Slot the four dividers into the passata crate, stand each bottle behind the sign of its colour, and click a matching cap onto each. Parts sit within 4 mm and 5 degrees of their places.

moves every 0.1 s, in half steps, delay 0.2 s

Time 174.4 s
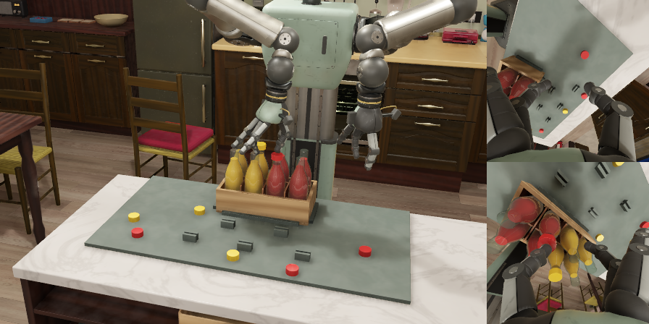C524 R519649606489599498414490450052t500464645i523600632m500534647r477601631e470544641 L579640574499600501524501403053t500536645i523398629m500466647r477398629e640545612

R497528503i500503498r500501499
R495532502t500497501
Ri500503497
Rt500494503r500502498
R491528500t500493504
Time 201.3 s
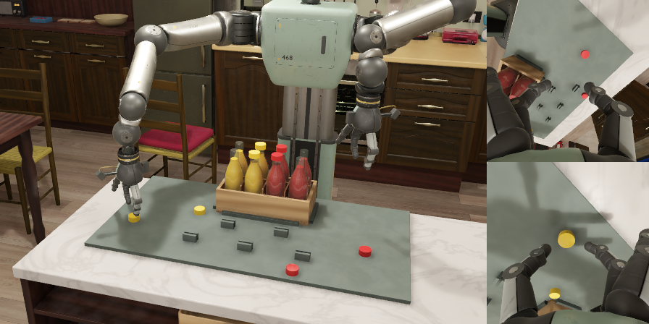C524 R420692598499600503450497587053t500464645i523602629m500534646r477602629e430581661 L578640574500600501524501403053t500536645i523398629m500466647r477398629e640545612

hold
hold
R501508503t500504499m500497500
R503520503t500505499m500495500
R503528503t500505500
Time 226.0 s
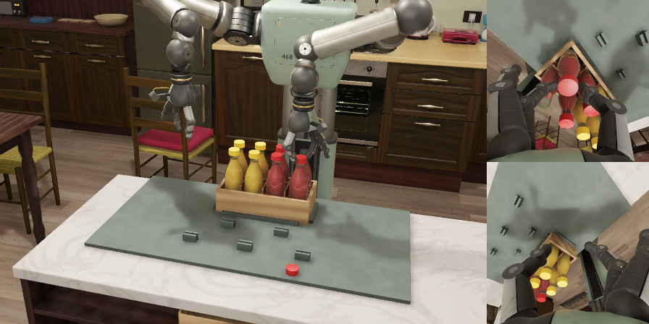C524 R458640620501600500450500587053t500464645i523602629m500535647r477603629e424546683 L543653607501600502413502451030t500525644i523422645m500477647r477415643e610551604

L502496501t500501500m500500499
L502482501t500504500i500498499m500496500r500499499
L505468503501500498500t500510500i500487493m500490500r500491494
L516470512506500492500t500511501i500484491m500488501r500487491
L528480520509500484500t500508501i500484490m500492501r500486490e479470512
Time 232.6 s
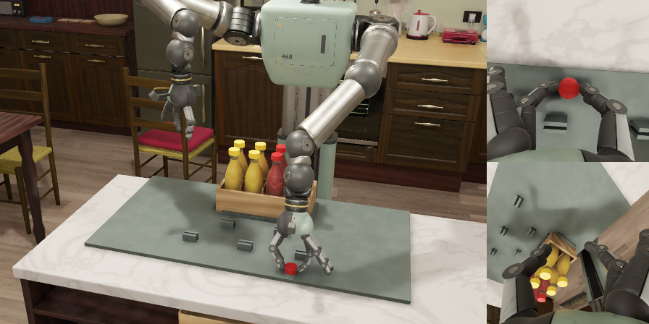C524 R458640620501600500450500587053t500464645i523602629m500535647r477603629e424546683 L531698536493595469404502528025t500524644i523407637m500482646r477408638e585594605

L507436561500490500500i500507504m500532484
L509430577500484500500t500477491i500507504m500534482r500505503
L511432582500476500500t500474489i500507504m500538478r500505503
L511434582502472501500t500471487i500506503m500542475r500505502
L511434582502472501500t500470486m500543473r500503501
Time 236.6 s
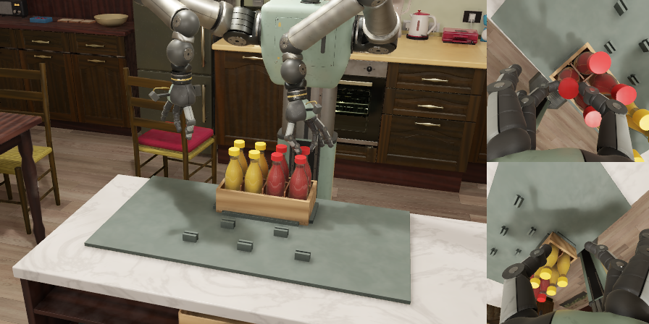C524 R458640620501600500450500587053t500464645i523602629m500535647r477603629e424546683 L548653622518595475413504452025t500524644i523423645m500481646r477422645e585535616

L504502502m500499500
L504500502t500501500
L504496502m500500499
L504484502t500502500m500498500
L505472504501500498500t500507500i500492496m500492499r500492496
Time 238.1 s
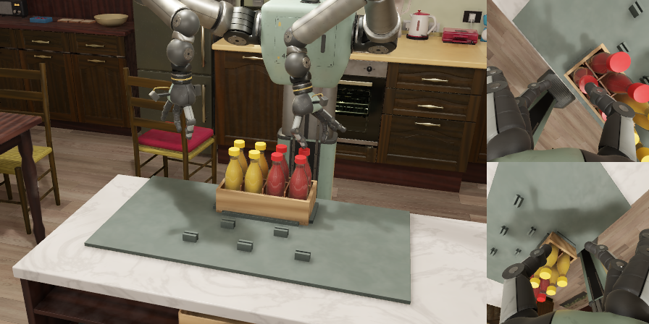C524 R458640621501600500450500587053t500464645i523602629m500535647r477603629e424546682 L554649627523595477414509449052t500535644i523401632m500465647r477398630e587532617

Lt500502503
Lt500503504i500498498
Lt500504505
Lt500505505
hold
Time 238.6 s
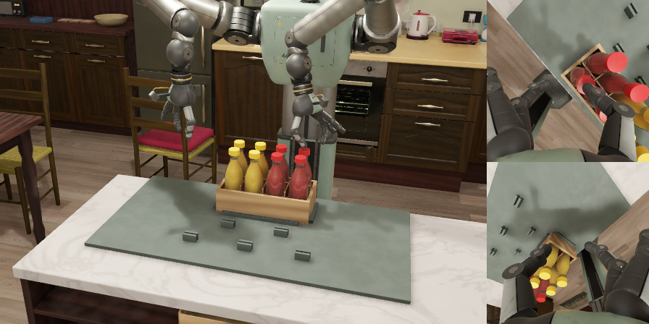C524 R458640621501600500450500587053t500464645i523602629m500535647r477603629e424546682 L554650627521595476414506449050t500533642i523397629m500465647r477398629e588533617

L513528506t500506505
L513520506t500506504
L511508505t500506504
L509496504
L505482503
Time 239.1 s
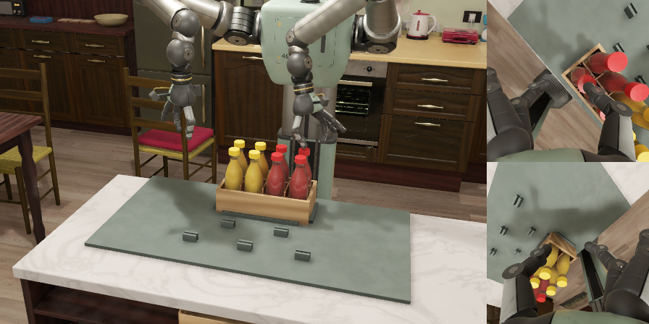C524 R458640621501600500450500587053t500464645i523602629m500535647r477603629e424546682 L555649628521595476414507449053t500536646i523397629m500465647r477398629e589532617

L505466498t500501500
L512456484504500500500t500498498
L522456466506500505500t500497497
L539466448510500511500t500497498e602484494
L556482440515500516500
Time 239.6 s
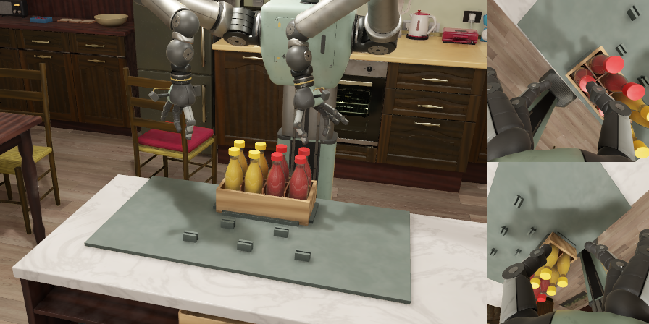C524 R458640620501600500450500587053t500464645i523602629m500535647r477603629e424546683 L556641625524595480414511450055t500538647i523397629m500465647r477398629e598527618

L572494439516500518500t500499499
L581504443517498521500
L585508453517498521500
L585508464516500518500
L570506477508500512500
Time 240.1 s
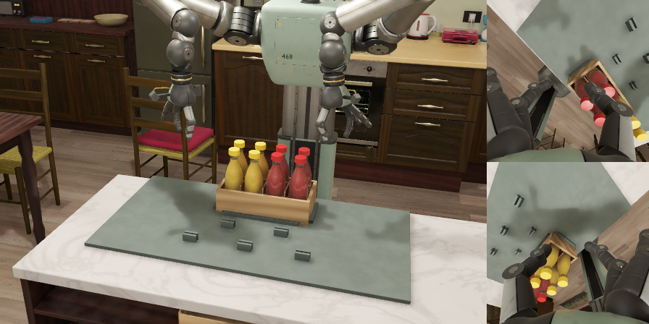C524 R458640620501600501450500587053t500464645i523602629m500535647r477603629e424546683 L575639607506600497413503450053t500536645i523397629m500465647r477398629e638533617

L548506487502500505500e559536512
L522502495e524524500
L505500498
hold
hold
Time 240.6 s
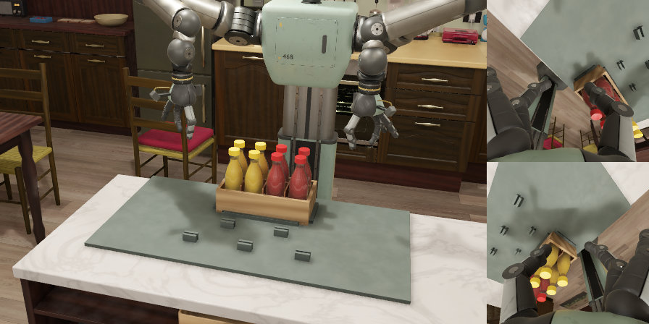C524 R458640620501600500450500587053t500464645i523602629m500535647r477603629e424546683 L586640603499600501413500451053t500536645i523397629m500465647r477398629e654540621

L501498503500500500500
L503498503
L492500507t500497500m500504500
L472504513i500501501m500505499r500501501
L446508521t500494499i500504504m500510498r500504504
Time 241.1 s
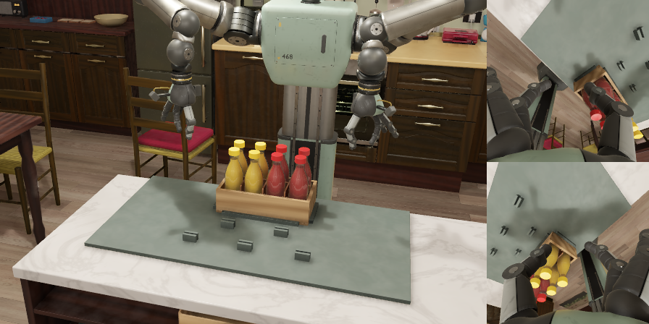C524 R458640620501600500450500587053t500464645i523602629m500535647r477603629e424546683 L586640603500600501413500451053t500536645i523397629m500466647r477398629e653540620

L423510528501500498500t500498500i500501500m500502500r500499500
L408512537t500497500m500503500r500500499e402490464
L406512542501500498500t500500501i500498498m500497501r500498498
L410514547501500498500r500498498
L414518548501502498500t500501500r500496496
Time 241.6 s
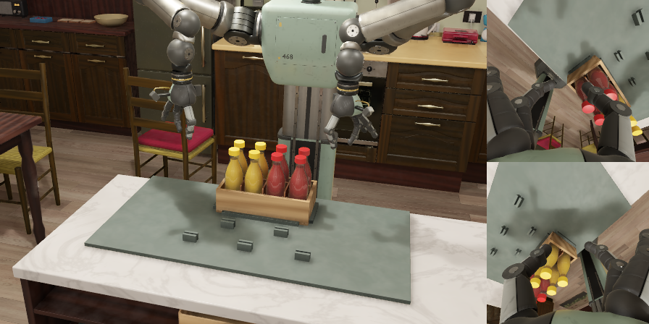C524 R458640620501600500450500587053t500464645i523602629m500535647r477603629e424546683 L565643612502600502413502451042t500531645i523399630m500472646r477400632e631538612

L427520543
L447520535502500501500
L470514522r500498498
L491506509
L503500503e494496504
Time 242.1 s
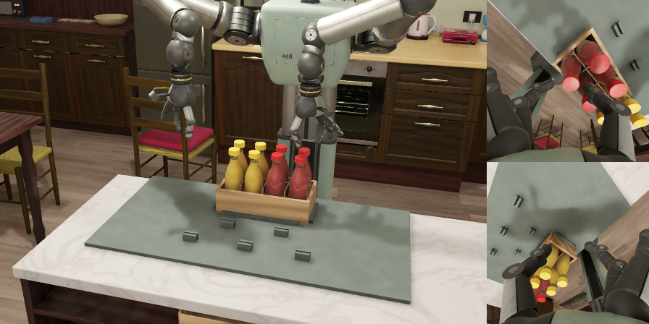C524 R458640620501600500450500587053t500464645i523602629m500535647r477603629e424546683 L547648622503600503413504451045t500532645i523398629m500470647r477400631e611541608

Le498496504
hold
L502502501m500501500
L504508502498500499500t500494499i500501501m500509498r500498498
L506514501t500499500i500499500m500501500r500497497
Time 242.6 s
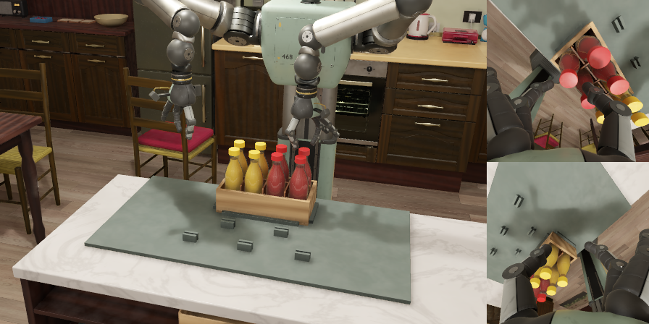C524 R458640620501600500450500587053t500464645i523602629m500535647r477603629e424546683 L547648622503600503413504451045t500532645i523398629m500470647r477400632e610540609

L504520500t500496499i500500501m500505499r500497497
L504524502t500500501i500500499m500498501r500497498
L504526502i500501500
L504524502i500499499r500496496
L502520501r500498498
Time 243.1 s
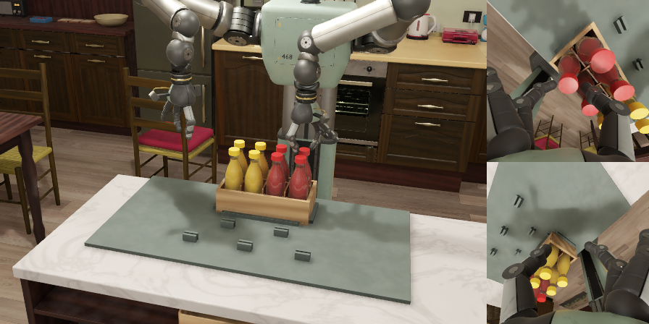C524 R458640620501600500450500587053t500464645i523602629m500535647r477603629e424546683 L547654622503600502413504451038t500529645i523398630m500474646r477400632e608544607

L504514502m500499500
L504510502
hold
L503502503
hold
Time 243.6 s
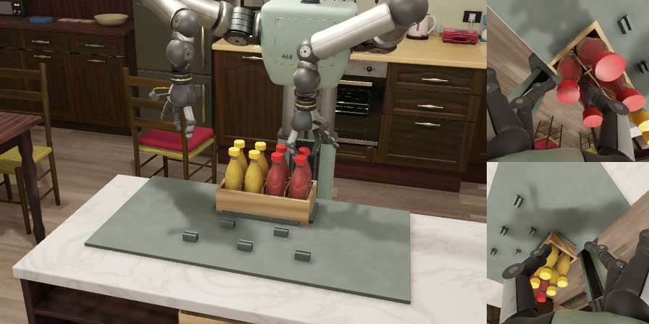C524 R458640620501600500450500587053t500464645i523602629m500535647r477603629e424546683 L547658622503600502413504451040t500530645i523397629m500472647r477398629e607547606

hold
L502498501
Lt500495500m500504500
Lt500494500m500505500
Lt500494500m500505500
Lt500494500m500505500
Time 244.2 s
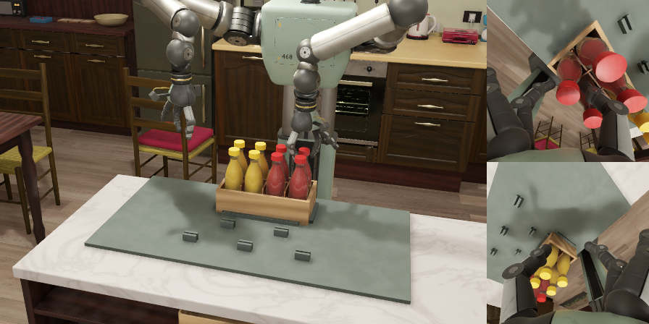C524 R458640620501600500450500587053t500464645i523602629m500535647r477603629e424546683 L547658622503600502413504451035t500527645i523397629m500475647r477398629e607547606

Lt500494500m500505500
Lt500494500m500505500
Lt500499499m500505500
Lt500497499m500502499
Lt500486494i500503503m500519492r500503502
Lt500474488i500506505m500534482r500506505
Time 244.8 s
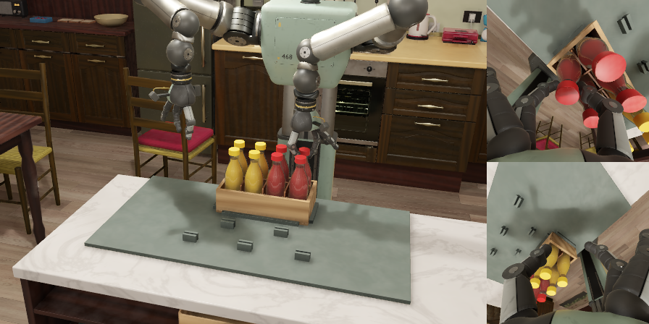C524 R458640620501600500450500587053t500464645i523602629m500535647r477603629e424546683 L547658622503600502413504451023t500522645i523397629m500481647r477398629e607547606

Lt500467482i500506505m500543472r500506505
Lt500468484i500506505r500506505
Lt500469484i500506505r500506505
Li500507505r500507505
Li500507505r500507504
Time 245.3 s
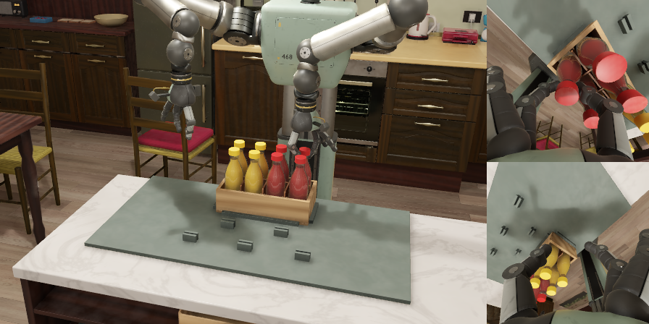C524 R458640620501600500450500587053t500464645i523602629m500535647r477603629e424546683 L547658622503600502413504451019t500519644i523405636m500482646r477406636e607547606

Li500507504r500507504
Li500507504r500507504
L503488503i500506503r500507504
L503468503i500506503r500507504
L503446503i500506503
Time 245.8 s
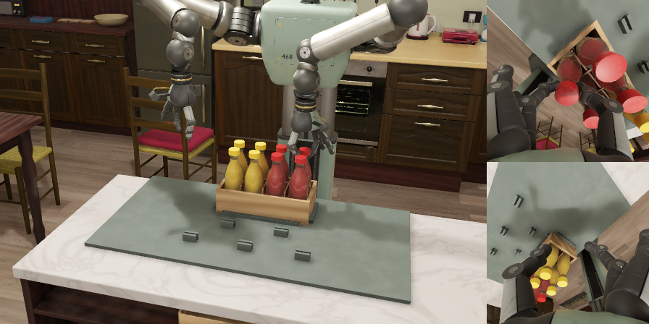C524 R458640620501600500450500587053t500464645i523602629m500535647r477603629e424546683 L547658622503600502413504451019t500519644i523415642m500482646r477416642e607547606

L504428506500500500500
L504424506i500504502r500502501e516454523
L504426506e513458524
L502434505e515466520
L503448503e510474518
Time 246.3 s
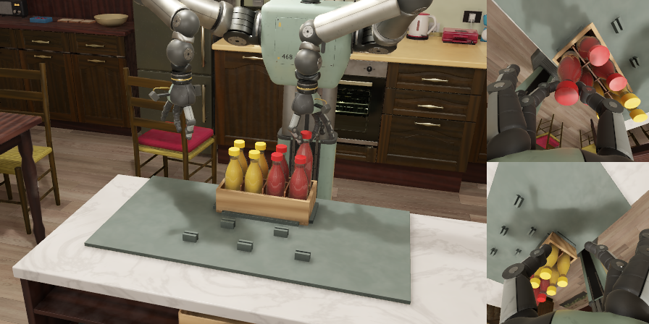C524 R458640620501600500450500587053t500464645i523602629m500535647r477603629e424546683 L548641623504600502413504451019t500519644i523421645m500482646r477421645e612536611

L503462503e508482512
L503474503501500498500e503488508
L504484502e498494504
Le499496502
L501494503
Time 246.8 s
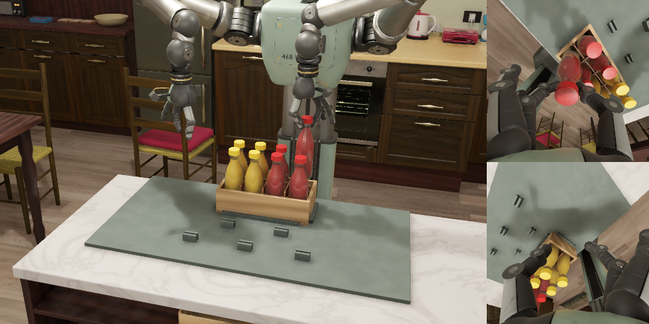C524 R458640620501600500450500587053t500464645i523602629m500535647r477603629e424546683 L548633623505600503413505451019t500519644i523422645m500482646r477421645e614532614

hold
hold
hold
hold
L503496503
hold
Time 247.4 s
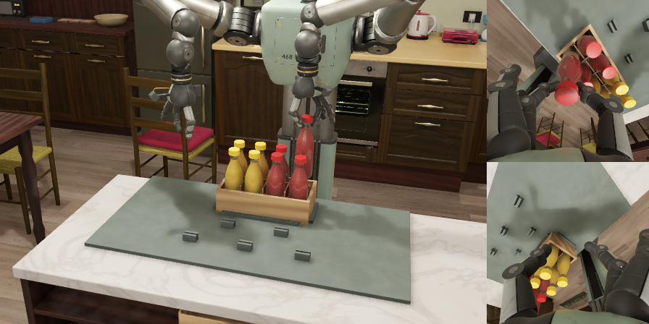C524 R458640620501600500450500587053t500464645i523602629m500535647r477603629e424546683 L548633623505600503413505451019t500519644i523422645m500482646r477421645e614531614

hold
hold
hold
L505498503
L506504501
L506510501
